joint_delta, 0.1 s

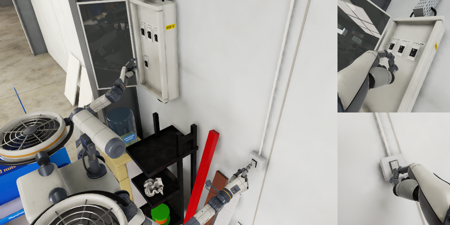R joints 28 23 -9 73 -147 -5 -137, 667 -246 1389, 86 48 -17, 47 -61 64, 0, tips 33 78 95, 28 105 124, 5 40 64, -10 38 59, -22 38 55. L joints 134 79 -94 113 23 -63 120, 488 381 1781, 99 -7 -8, -10 -81 -57, 0, tips 33 -78 94, 29 -109 121, 6 -40 64, -10 -38 59, -22 -37 55. Torso joints 930. Camera -107 -783 2412, 45 68 -58, 81 -58 -5

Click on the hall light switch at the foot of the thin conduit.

R420496554611496547487500t500501500i500505497m500500500r500500500l500500500 L503504502506503497497500t500499500i500500500m500500500r500500500l500500500
